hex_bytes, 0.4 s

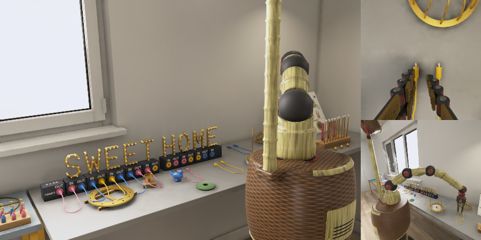R 613 621 2030, -3 100 4, 78 0 63, 22. Base. Camera 671, -1 22 97, 100 3 0

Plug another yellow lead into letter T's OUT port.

7FE7F38148097FC7E3D44800800800
